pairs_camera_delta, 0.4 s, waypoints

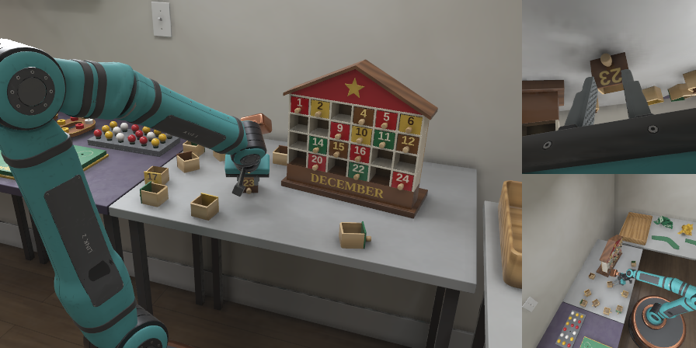R -34 17 1409, 1 40 92, -100 -1 1, 30. Base. Camera 671, 1 -90 -43

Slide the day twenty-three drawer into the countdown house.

position x=+1 y=+27 z=+27 rotation rx=+0.0 ry=-1.8 rz=-0.8 | base forward=+0 left=+0 turn_left=+0.0
